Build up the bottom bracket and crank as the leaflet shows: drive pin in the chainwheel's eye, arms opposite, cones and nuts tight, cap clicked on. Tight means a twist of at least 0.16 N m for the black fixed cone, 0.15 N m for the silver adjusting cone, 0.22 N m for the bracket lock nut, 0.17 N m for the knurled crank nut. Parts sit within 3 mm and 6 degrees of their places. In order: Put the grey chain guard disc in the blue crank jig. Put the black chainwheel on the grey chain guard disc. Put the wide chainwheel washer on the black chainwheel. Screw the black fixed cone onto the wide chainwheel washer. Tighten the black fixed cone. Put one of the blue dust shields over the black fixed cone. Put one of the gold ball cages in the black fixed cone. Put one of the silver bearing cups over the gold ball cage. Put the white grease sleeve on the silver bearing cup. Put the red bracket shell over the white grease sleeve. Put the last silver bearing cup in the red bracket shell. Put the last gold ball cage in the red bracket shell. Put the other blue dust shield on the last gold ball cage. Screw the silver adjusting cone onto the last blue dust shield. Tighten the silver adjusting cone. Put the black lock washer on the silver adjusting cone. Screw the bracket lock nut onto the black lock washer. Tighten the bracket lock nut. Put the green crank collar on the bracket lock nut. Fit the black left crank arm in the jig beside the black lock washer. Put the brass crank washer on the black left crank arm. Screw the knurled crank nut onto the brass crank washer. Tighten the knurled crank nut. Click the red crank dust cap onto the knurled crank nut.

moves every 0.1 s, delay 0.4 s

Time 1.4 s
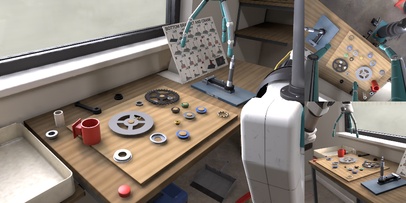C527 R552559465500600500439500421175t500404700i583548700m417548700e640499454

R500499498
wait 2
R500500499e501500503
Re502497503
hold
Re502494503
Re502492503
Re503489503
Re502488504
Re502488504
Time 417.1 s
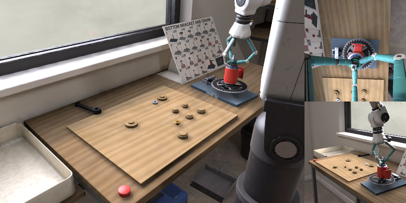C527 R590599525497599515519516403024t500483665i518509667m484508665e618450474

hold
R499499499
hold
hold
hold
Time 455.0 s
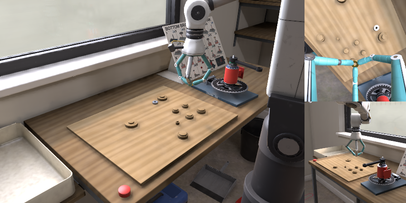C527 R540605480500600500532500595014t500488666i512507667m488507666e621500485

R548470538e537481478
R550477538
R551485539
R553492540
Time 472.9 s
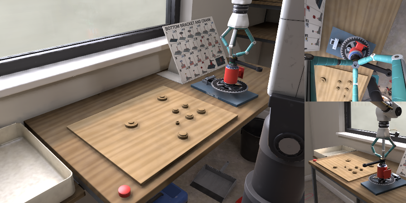C527 R590592524500600500542499409018t500486666i514508666m487508666e649481468

R500498498500567501500
R500498498500567501500
R500498498500568500500e499502501
R500498498500568500500
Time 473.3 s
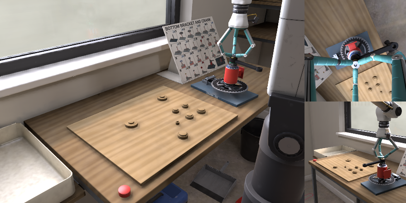C527 R590592524500600500466500406018t500486666i514508666m487508666e649480469

R500498498500568499500
R500498498500568500500i473488481
R499498498500568499500
R499498498500564500500e498503502
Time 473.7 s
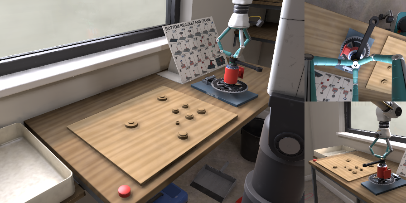C527 R590592524500600500410499456018t500486666i514508666m487508666e649479469

R499498498500546500500
R499498498500525500500
hold
hold
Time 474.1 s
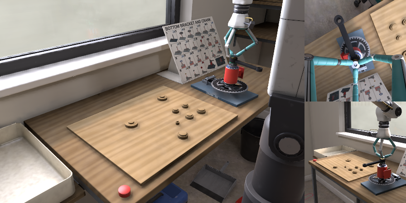C527 R590592524500600500402500522018t500486666i514508666m487508666e649479469

hold
hold
R499498498500499499500t500510495i485494492m513492493
R499499498500497499500t500499500i499500500m501500500
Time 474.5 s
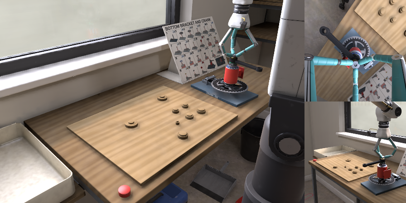C527 R590592524499600500419500558018t500486666i514508666m487508666e649479468

R499499498500490499500i501500500m499500500
R499499498500480500500t500499499i501501500m499501500
R500499499500463500500t500499499i502501500m499501500
R500499499500447500500t500498500i502501500m499501500
R500499499501436500500t500497500i503502500m497502500
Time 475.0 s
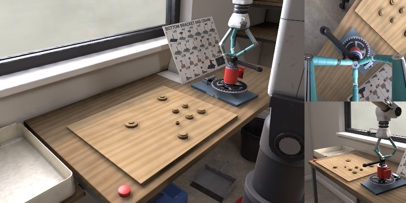C527 R590592524500600500418500557019t500485666i514508667m486508667e649479468

R500499498501431500500t500497500i502501500
R500499498501430500500t500499500e501505500
R500498498500430499500t500499500
R500498499500430499500t500499501i501501500
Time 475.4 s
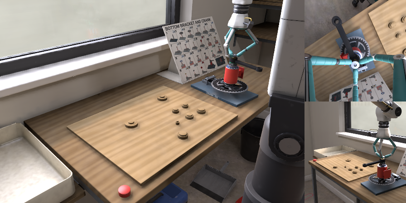C527 R590592524500600500401500517024t500482666i516509667m484510667e649479469

R500498499500430500500
R500499499500429500500t500499501i501501501m499500501
R500498498501429500500e501506500
R500498498501429500500
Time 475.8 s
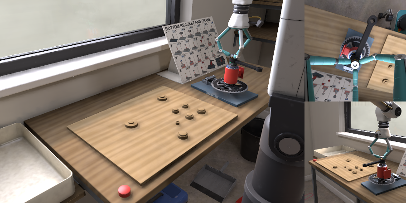C527 R590592524500600500419500442029t500480666i518510667m482511667e649480468

R500498498500430500500
R500499499500430500500
R500499499500430500500
R500499499500429500500
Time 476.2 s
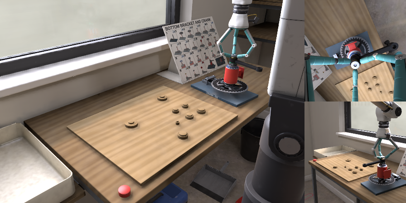C527 R590592524500600500486500401031t500479667i519511668m481511668e649480469

R500498498500429500500
R500498498500429500500e501506500
R500498498500430501500
R500499499500430501500
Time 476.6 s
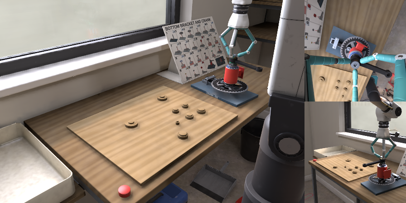C527 R590592524500600500561500421031t500479667i519511668m481511668e649481468

R500499499500430500500
R500499498501429500500
R500498498501429500500
R500498498500429500500
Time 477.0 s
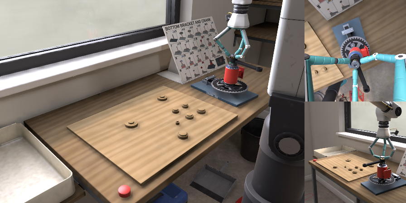C527 R590592524500600500599500490031t500479667i519511668m481511668e650482468

R500498498500430500500e498505502
R499499499500430500500
R500499499500430500500
R500498498500429500500
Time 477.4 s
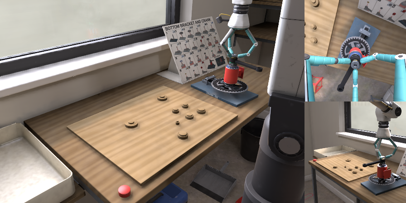C527 R590592524500600500576500564031t500479667i519511668m481511668e650481468

R500498498500433500500e498504502
R500498498500452500500
R500499499500473500500
hold
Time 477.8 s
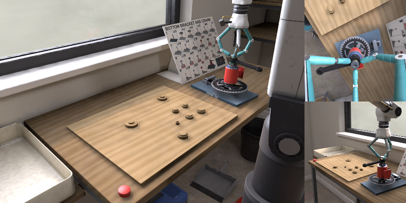C527 R590592524500600500507500600031t500479667i519511668m481511668e650482468

hold
hold
hold
R500498498500501500500t500505500i496497500m504497500
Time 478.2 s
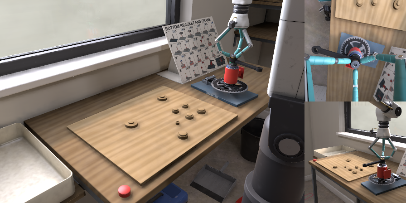C527 R590592524500600500456500590031t500479667i519511668m481511668e650482468

R500498498500502500500
Rt500505500i496497500m505497500
R500499498500504500500t500505500i495498500m505498500
R500499498500510500500t500499500i499500500m501500500
R500499499500520500500t500507495i491495494m509495494
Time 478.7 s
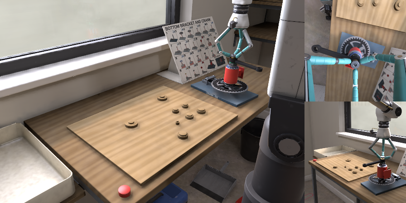C527 R590592524500600500456500590026t500482667i517510668m483510668e650483468

R500499499500537500500t500516489i482489487m518489487
R500498499500553500500t500521485i475486481m524485481
R500498498500564500500t500520487i475487483m524485483e498502502
R499497498500569500500m523484483
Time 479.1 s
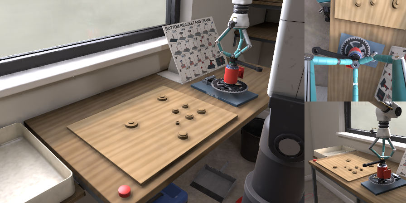C527 R590592524500600500462500592021t500484668i515508668m486509668e650482468

R499497499500570500500
R499497499500570500500t500519488
R500497499500571500500e498502502
R500497499500571500500
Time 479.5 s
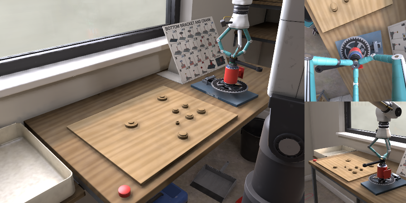C527 R590593524500600500519500598018t500486665i514507666m487509666e650482468

R500497499500571500500
R500497498500570500500
R500497498500570501500
R500497498500570501500e499502501
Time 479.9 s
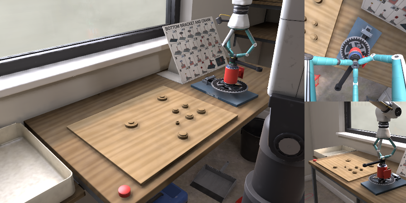C527 R590593524500600500578500563018t500486665i514507666m487508666e650481468

R500497498500571501500
R500497499500571500500
R500497499500571500500
R500497499500570500500
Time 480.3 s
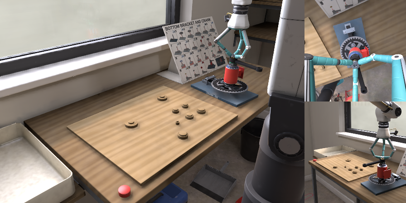C527 R590593524500600500597500478018t500486665i514508666m487508666e649481468

R500497498500570501500e499501501
R500497498501571501500
R500497498501571500500
R500497498500571500500
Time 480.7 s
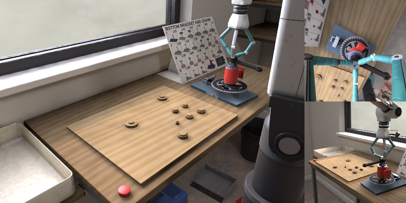C527 R590593524501600500551499414018t500486665i514508666m487508667e649481469

R500497498500570500500e499502501
R500497498500570500500t500518489m524484482
R500497498500570500500
R500497498500571500500
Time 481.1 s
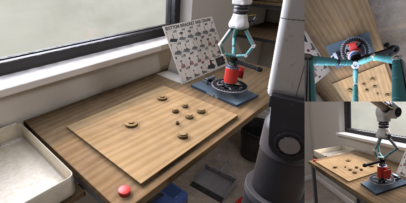C527 R590593524500600500474500404018t500486665i514508666m487508667e649480468

R500496498500571500500
R500496498500571499500e498502502
R500496498500570499500
R500497498500567500500
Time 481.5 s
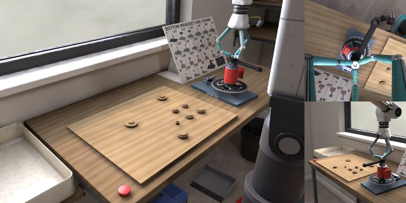C527 R590593524500600500413500451018t500486665i514508666m487508667e649480469

R500496498500548500500
R500496498500527500500
hold
hold
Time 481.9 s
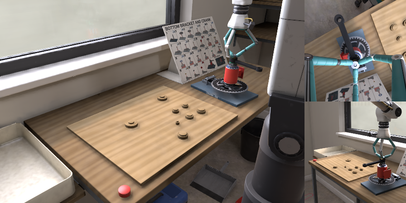C527 R590593524500600500404500529018t500486665i514508666m487508667e649479469

Rt500518490m523483482
Ri474488482
hold
hold
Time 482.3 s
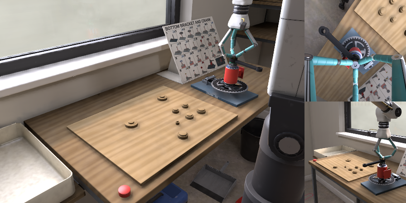C527 R590593524500600500419500559018t500486665i514508666m487508667e649479469

R500494498
hold
Ri477486482m526485481
hold
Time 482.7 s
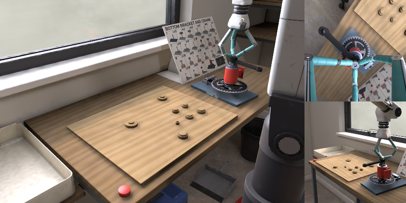C527 R590593524500600500419500559018t500486666i513508666m486507667e649479469

hold
R501495499500499500500t500512493i484490489m518490488
R501495499500497500500t500503499i496497498m505497498
R501495499500490500500t500499500i500501500m500500501
R500496499500480500500t500499500i501501500m499501500
R500497498500463500500t500499499i502501499m498501499
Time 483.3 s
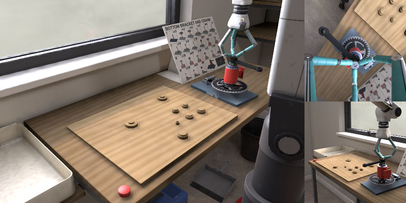C527 R590593524500600500419500559018t500485666i512509667m485506667e649479469

R500499498500447499500t500498499i502500499m497501499
R500500498500436499500t500496500i504501500m496502500e500506501
R500500498500431500500m497502500
R500499498500430500500t500498501i503501500m499502500
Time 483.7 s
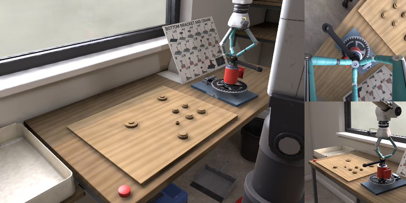C527 R590592524500600500412499547021t500483666i513511668m485507668e649479468

R500499498500429500500t500499501i502500500m500502500
R500498498500429500500
R500498498500429500500e498505502
R500498498501430500500
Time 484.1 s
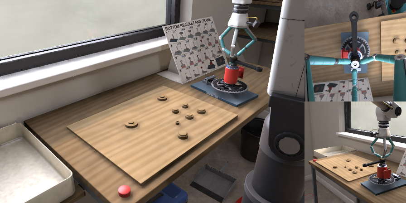C527 R590592524500600500401500488029t500480666i517511667m481509667e649479468

R500499499501430500500
R500498499501430500500
R500498498500429500500e500506501
R500498498500429500500
